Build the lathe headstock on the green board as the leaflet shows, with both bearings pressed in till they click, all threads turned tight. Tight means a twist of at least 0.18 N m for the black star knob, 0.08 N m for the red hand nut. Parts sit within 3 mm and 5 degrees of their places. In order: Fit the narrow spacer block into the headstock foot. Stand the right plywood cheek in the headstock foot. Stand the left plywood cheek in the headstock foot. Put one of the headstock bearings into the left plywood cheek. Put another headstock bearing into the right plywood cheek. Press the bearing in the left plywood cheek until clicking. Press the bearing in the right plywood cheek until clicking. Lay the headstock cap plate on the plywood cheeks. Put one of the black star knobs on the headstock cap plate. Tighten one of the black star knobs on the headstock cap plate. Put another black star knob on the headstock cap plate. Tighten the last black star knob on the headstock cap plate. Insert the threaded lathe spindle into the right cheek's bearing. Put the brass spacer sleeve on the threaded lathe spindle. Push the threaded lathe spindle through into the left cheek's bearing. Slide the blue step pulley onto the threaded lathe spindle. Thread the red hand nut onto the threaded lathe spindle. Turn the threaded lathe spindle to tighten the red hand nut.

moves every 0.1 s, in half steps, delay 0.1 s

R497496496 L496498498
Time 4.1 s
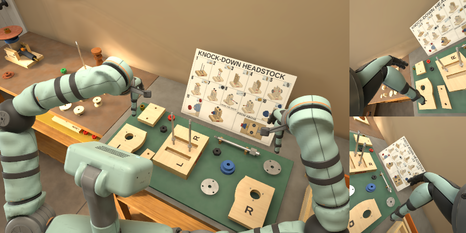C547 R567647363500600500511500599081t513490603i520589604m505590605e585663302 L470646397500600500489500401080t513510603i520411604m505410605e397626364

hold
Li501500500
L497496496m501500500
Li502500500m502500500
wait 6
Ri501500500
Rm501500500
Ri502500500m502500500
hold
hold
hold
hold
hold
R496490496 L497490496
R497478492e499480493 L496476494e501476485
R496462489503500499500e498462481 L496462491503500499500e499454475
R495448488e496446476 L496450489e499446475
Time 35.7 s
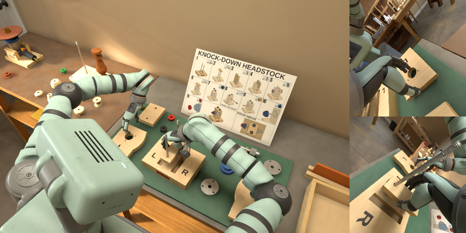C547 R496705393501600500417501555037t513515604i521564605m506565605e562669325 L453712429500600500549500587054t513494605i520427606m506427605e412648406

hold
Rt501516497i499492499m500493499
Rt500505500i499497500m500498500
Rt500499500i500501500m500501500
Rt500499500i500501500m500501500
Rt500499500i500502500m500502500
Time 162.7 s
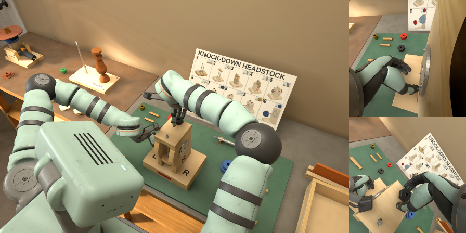C547 R501671400490598480541522589042t512512604i520566605m505566605e542614329 L482713400548582469509460409039t512487605i520435605m505435605e397635403

hold
Rt500501500i500499500m500499500
Rt500505500i500495500m500496500 Lt501501499
Lm499490501
Rt500505500i500495500m500496500
Rt500504500i500495500m500496500 Lt501501500
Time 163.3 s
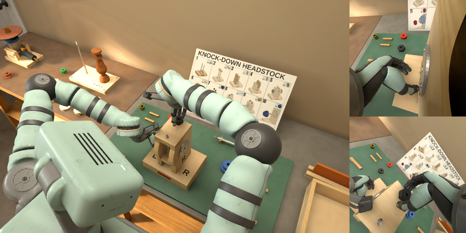C547 R501671400490598480541522588038t513514604i520564605m505564605e542614329 L482713400548582469509460409039t513487604i520435605m505435605e398636403

Rt500504500i500495500m500501500
Ri500501500m500501500
Rt500504500i500501500 Lm499490502
Rt500504500 Lt501501501
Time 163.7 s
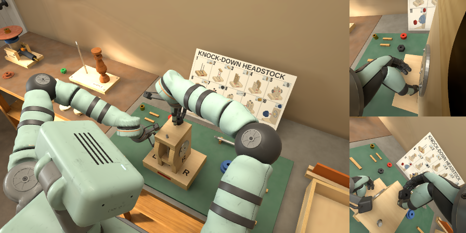C547 R501671400490598480542522588031t513518604i520560606m505563605e542614329 L482713400548582469509460409039t513487604i520435605m505434605e398636403

Rt500501500
Rt500504499i499496499m500497499
Rt501511497i499492498m500494498
Rt501517495i499490498m500491498 Lm499490503
R501498498500506500500
R501498498500514500500t501517495i499490498
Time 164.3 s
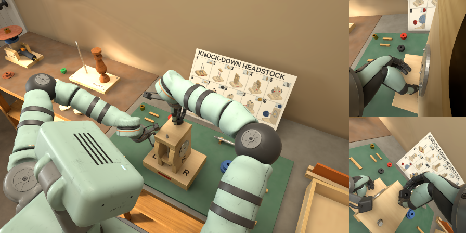C547 R501671400490598480542522588027t513521604i520560605m505562604e542614329 L482713400548582469509460409039t512486605i520435605m505434605e398636403

R504498497500528500500m500492498
R504498497500544500500t502518495e481500511 Lt501502500m500490502
R503498495498570499500
R504498493498596499500m499491498
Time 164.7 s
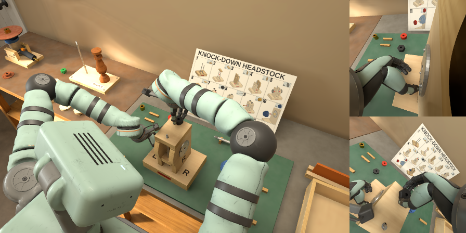C547 R501671400486598483559522577026t512521604i520559605m506562605e539613330 L482713400548582469509460409039t513487605i520435605m505435605e398635403

R504498493500610500500i498490498
R502498492500614500500t502518494
R501500489498616499500
R501498489498616499500
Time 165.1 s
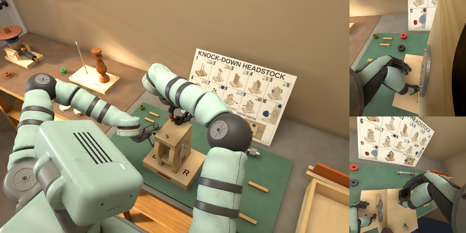C547 R501671400478598498597522512026t513522604i520560605m505562605e527612335 L482713401548582469509460409039t513487605i520435605m506435605e398635403

R498498490500614500500
R496500491499614502500 Lt501501500m499489502
R496500491499614502500
R493498492500614500500t498518494 Lm499488502
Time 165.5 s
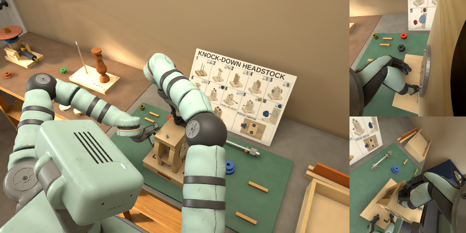C547 R502671400483598514577522441026t515522604i520560605m505561605e516618340 L482713401548582469509460409039t513487605i520435605m506435605e398635403

R493498492500614500500
R490500493499614502500
R491500496499614502500 Lt502501500
R491498496499614502500
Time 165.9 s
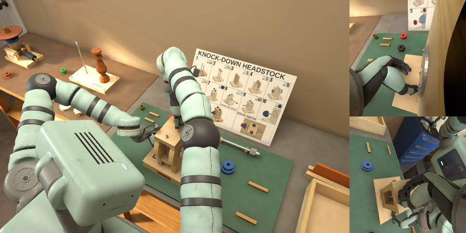C547 R502671400502598522493522403026t515521604i520560605m505561605e515626343 L482713400548582469509460409039t512487604i520435605m505435605e397635403

R490498497502614501500
R491498500502614501500e589526484
R491498500501602503500e581526482
R493496501501586503500t505520494i498493498m500495498e563520482 Lm500489503
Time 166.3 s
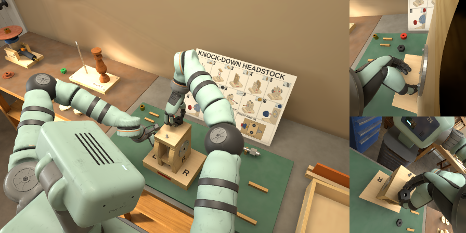C547 R502671400519597512422523442026t509520604i521557605m505559605e531629342 L482713400548582469509460409039t512486604i520435605m505434605e397635403

R492496503501570503500
R494498504501554503500t510521495
R496498500502534501500
R496496498502514501500t512521494
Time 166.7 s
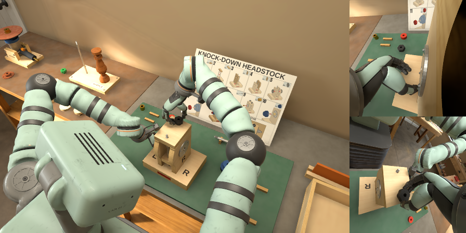C547 R501671400522598501403522491025t505520603i520557605m505558604e541632338 L482713400548582469509460409039t513487604i520435605m505435605e397635403

R497496496 Lt502502501
Rt514521494i498492498 Lm500488502
Rt513519495i498493498m500497499
Rt506509499i499497499m500499500
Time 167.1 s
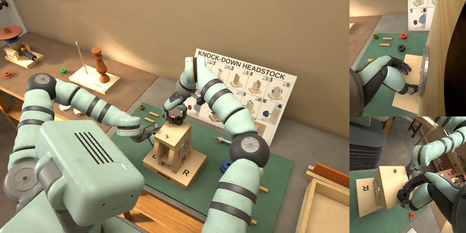C547 R501671400522598500402522496025t505520604i521557605m505558604e543632338 L482713400548582469509460409039t513487605i520435605m505435605e397635403

Rt500499500i500501500m500501500 Lt502502500
Rt500499500
Rt501499500i500502500m500502500
Rt501499500i500503500m500503500
Rt502498500i500505500m500504500
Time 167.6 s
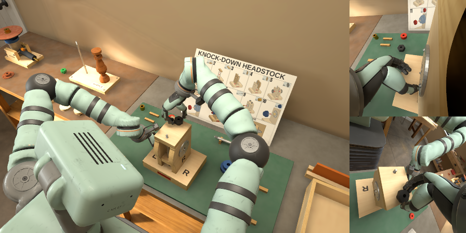C547 R501671400522598500402522497029t503517604i521558605m505559604e543632338 L482713400548582469509460409039t513486605i520435605m506435605e397635403

Rt506492500i500509500m500509501
Rt509491500
Rt509494500m500505501 Lt501503500m499488502
Rt504499501
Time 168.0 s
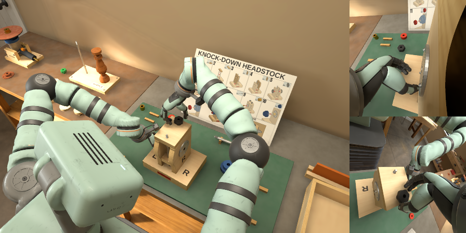C547 R501671400522598500402522497040t506512604i521565605m505565604e543632338 L482713400548582469509460409039t513486605i520435605m506435605e398635403

hold
hold
Rt500501500i499500500 Lm499487501
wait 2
R501484498 L502498496t501506500i500498500m499485501
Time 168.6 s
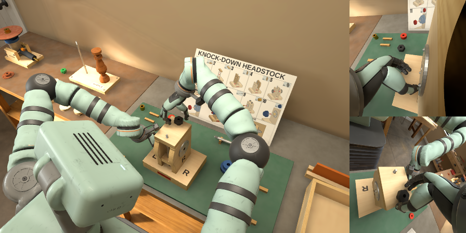C547 R501671400522598500402522497046t512510604i520568605m505568605e543632338 L482713400548582469509460409039t513486604i520435605m505434605e398635403

R501470498 L498490499t501507500
R500464496 L490470506i500498500
R500466496 L479456512500496500500t501506500
R500476496 L453460517504480500500t500500501m500505500
